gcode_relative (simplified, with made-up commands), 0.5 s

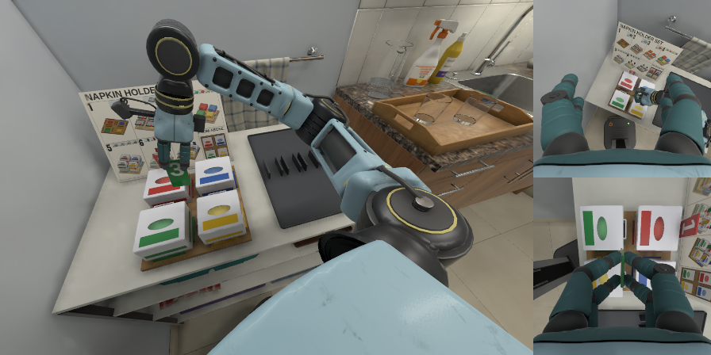R 467 -89 223, 13 32 -94, 91 -41 -1, 0, tips 19 -6 131, 19 8 131, -19 7 131, -19 -8 130. L 445 30 610, 64 -7 -77, -3 -100 6, 112, tips 19 66 131, 19 -66 131, -19 -66 131, -19 66 131. Base. Head -41 49. Camera 112 -52 505, 49 -44 -75, -66 -75 0

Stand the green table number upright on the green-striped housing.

T1 G91 G1 X29.5 Y49.1 Z-45.6 A0.3 B-0.5 C-0.4 S0.0
T2 G91 G1 X0.1 Y0.9 Z-0.1
